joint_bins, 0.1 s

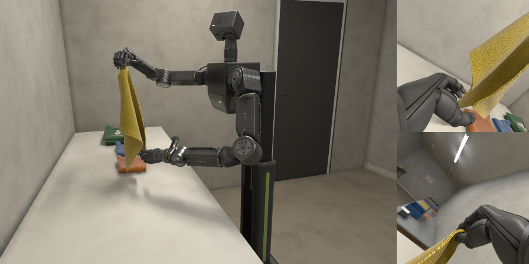R joints 84 44 -59 89 135 -49 -50, 554 -58 1362, 20 68 -70, 6 71 70, 0, tips 12 33 104, 18 44 106, 3 41 106, -11 38 102, -23 40 92. L joints 11 38 -48 103 55 1 63, 470 23 979, 12 -98 -14, -99 -12 0, 40, tips 13 -13 105, 18 -66 105, 3 -65 105, -10 -66 103, -23 -67 92. Torso joints 843. Base. Camera 589 1270 1372, -27 -93 -24, -96 28 -2

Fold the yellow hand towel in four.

128 128 128 128 128 128 128 0 128 128 128 128 128 128 128 128 128 128 128 128 128 128 128 126 124 130 127 126 126 126 130 128 128 128 128 128 128 128 128 128 128 128 128 128 128 128 128 128 128 128
